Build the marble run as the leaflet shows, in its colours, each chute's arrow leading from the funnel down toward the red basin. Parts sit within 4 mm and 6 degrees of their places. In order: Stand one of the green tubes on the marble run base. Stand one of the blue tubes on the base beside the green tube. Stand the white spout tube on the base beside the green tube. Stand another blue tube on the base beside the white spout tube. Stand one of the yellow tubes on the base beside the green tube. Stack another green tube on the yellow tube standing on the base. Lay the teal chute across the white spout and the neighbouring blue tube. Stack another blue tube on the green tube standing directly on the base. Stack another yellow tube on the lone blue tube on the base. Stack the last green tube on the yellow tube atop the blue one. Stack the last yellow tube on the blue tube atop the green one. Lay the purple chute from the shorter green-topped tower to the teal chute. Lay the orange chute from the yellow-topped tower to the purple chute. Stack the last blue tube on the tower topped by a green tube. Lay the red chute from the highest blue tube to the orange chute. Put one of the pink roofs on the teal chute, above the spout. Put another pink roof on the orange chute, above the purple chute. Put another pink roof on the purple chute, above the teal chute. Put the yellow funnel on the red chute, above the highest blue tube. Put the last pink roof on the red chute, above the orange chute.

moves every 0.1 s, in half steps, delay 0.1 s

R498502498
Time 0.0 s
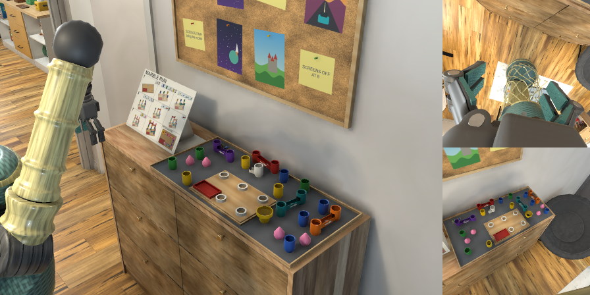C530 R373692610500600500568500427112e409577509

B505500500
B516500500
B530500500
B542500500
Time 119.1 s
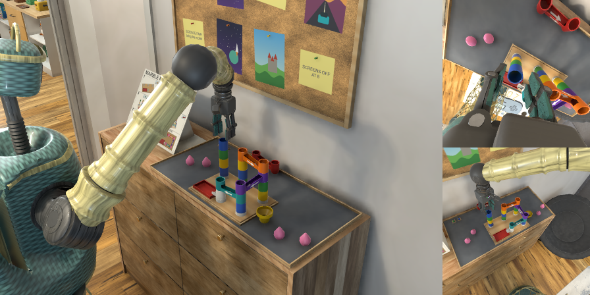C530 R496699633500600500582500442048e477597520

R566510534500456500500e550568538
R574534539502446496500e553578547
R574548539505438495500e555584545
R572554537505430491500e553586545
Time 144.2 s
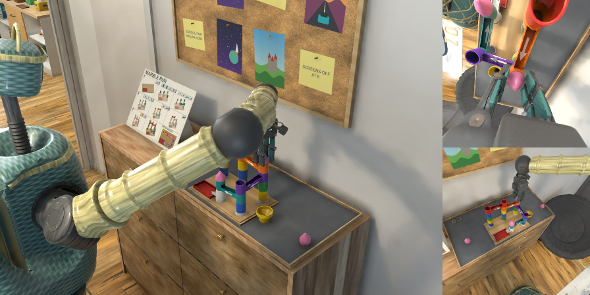C530 R530704591500600500575500567034e504619474

R496502500500500500521
hold
hold
hold
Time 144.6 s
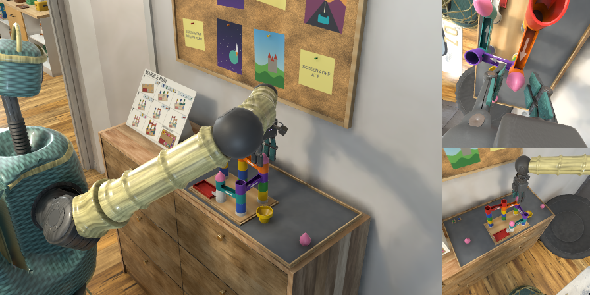C530 R530705591500600500575500567055e504619474

hold
hold
R498496498
R498484498
R498472496
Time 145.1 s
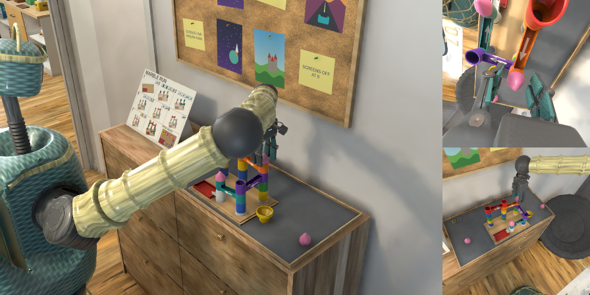C530 R530704591500600500575500567055e504619474

R506466485
R516468466
R529492441e510520467
R542518422e516534454
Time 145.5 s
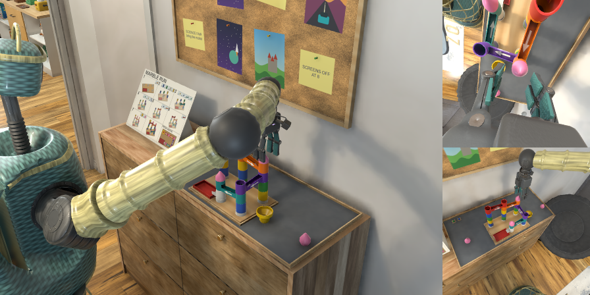C530 R533697585500600500575500567055e502618469

R547538415e516540452
R545548415e516542454
R542552418e515544458
R542556420e515546461
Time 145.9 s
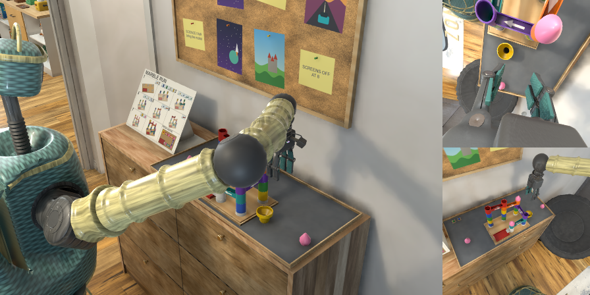C530 R543706567500600500575500567055e504626454

R542560420e513546463
R540564422e510544467
R539564424e510546469
R537564428e511544475
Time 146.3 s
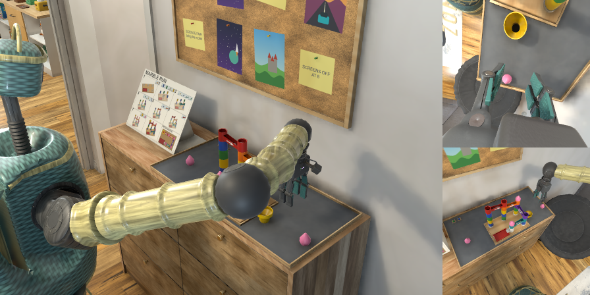C530 R553720550500600500574500567055e505636440

R532562435e510538481
R527556447e509532491
R516542464e510522503
R506526481
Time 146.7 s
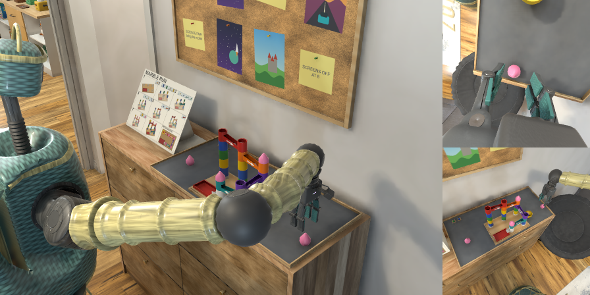C530 R561733537500600500575500567055e506646431

R499512494
hold
hold
hold
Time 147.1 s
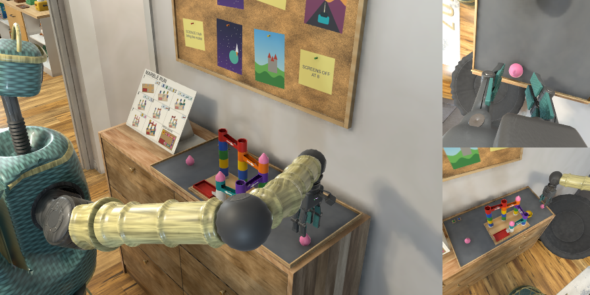C530 R561735536500600500575500567055e506648430

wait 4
R498512498
R496526498
R496544500
R496552500
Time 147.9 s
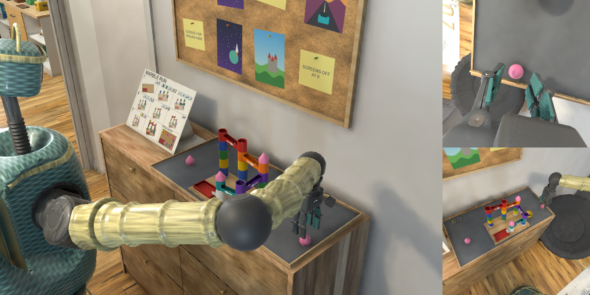C530 R561738536500600500575500567055e506648430

R496542498
R496522498500500498460
R496510500500500498460
R496504500500500500460
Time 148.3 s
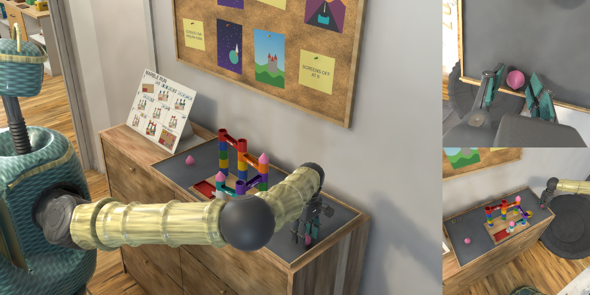C530 R561747536500600500575500567054e508650432

R496502500500502500461e510506517
Re510506517
hold
hold
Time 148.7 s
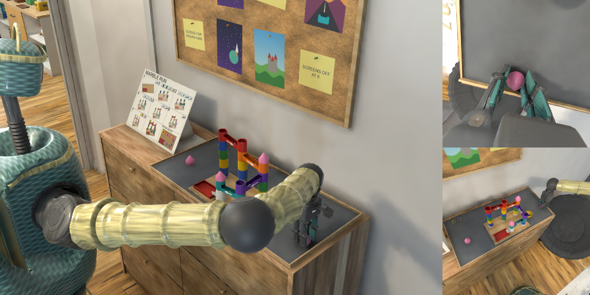C530 R561747536500600500575500566034e508651431

R490494503
R478484511
R463468524
R450454534
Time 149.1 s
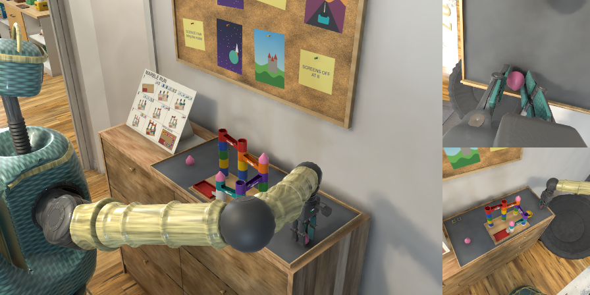C530 R559746537500600500575500566034e508650432

R438444543
R432440544e501464538
R432440546e501464540
R432440546e501462544
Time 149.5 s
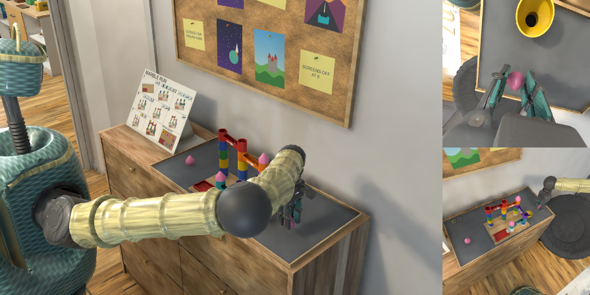C530 R547734546501600500575499566034e506643434

R432440546e499458544
R432440546e498456550
R430440548e498456552
R430440548
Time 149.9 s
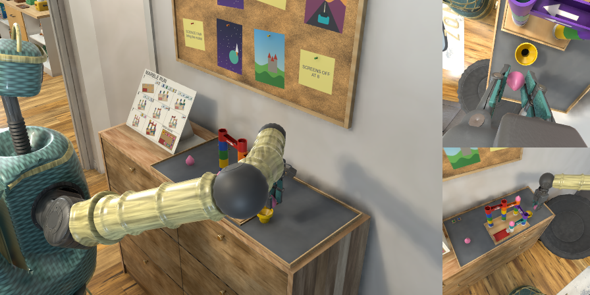C530 R532721556501600500575499566034e504634440

R432442548
R432444546
R439450541e496468552
R447460536
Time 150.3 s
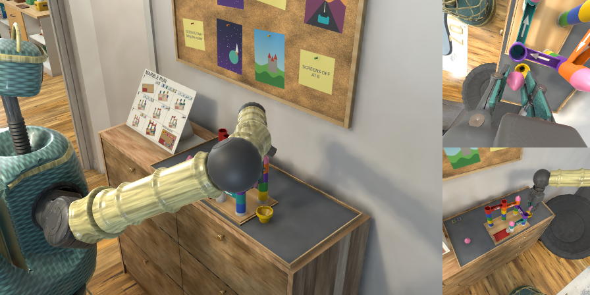C530 R517708567501600500575500566034e501623448

R463476524
R476488515
R487496506
hold
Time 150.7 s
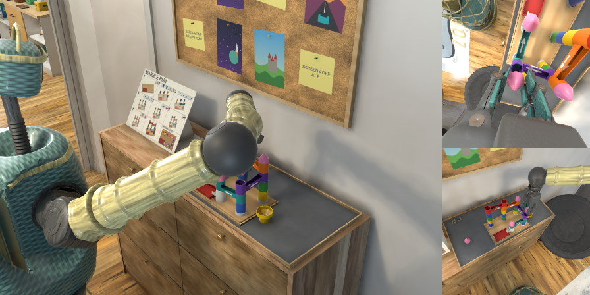C530 R509702573501600500575500566034e499618453

R498500498
hold
hold
hold
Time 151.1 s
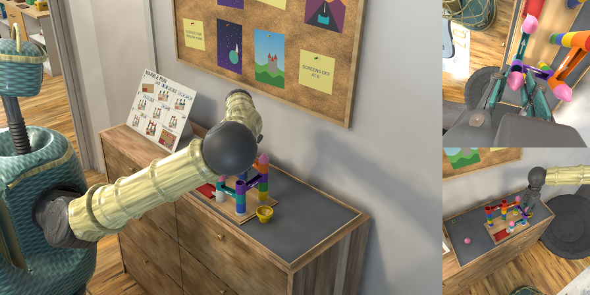C530 R508702573500600500575500566034e499618453

hold
R500514498
R500530498
R500544498
R500546500
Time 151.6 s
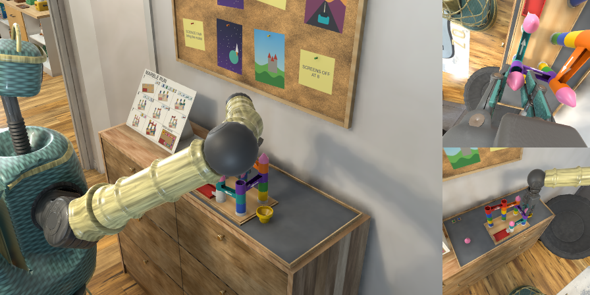C530 R509706573500600500575500566034e500619454

R498536500e519520523
R496524498e516518518
R498516498e512510520
R498510500e510506521
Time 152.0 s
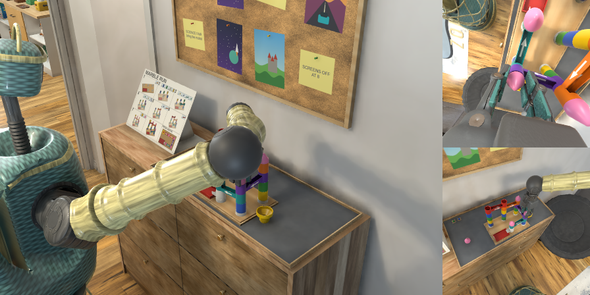C530 R509713573500600500575500566034e502622455

R496506500e508504521
Re506504519
hold
hold
